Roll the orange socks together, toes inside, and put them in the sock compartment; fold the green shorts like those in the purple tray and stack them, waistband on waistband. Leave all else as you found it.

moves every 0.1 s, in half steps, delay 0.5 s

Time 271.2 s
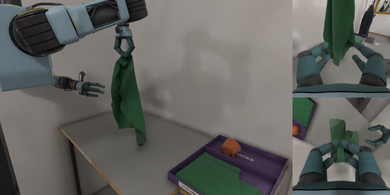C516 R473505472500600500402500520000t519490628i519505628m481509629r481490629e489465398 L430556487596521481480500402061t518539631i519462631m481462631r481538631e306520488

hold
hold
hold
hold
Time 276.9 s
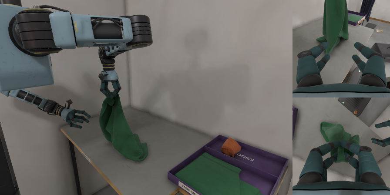C516 R452557461500600500403500526000t519490628i519505628m481509629r481490629e493486398 L407598475591538482480501402061t518539631i519462631m481462631r481538631e300530464

R469528481 L496528483501500503500
R478520485500502500500 L496520488501500503500
hold
hold
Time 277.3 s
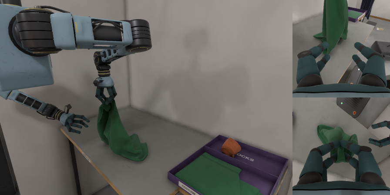C516 R447564458500600501404500527000t519490628i519505628m481509629r481490629e492490399 L406604472590540482480500402061t518539631i519462631m481462631r481538631e302532461

hold
hold
hold
hold
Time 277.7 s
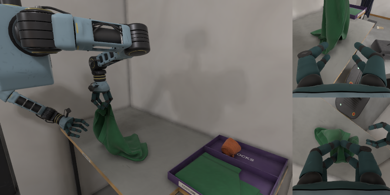C516 R441569455500600500404500528000t519490628i519505628m481509629r481490629e491492401 L405609469589541482480500402061t518539631i519462631m481462631r481538631e303535459

R501498498 L501498498
L500498500
R500498500
hold
hold
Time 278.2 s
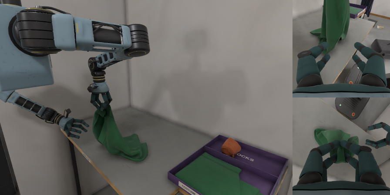C516 R441570455500600500404500528000t519490628i519505628m481509629r481490629e491493401 L405610469589542482480500402061t518539631i519462631m481462631r481538631e304535459

hold
hold
hold
R505498487 L504502491
R511498477 L507504483501498498500
